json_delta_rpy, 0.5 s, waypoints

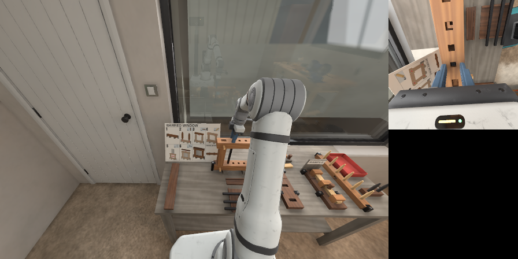R 586 -149 1070, 1 7 -100, -99 12 0, 28. Base. Camera 10 142 1613, 78 -8 -62, -10 -100 0

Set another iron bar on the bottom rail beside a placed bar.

{"arm": {"position": {"x": -51.0, "y": 17.2, "z": 12.3}, "rotation": {"roll": -6.3, "pitch": 0.6, "yaw": 0.3}}}
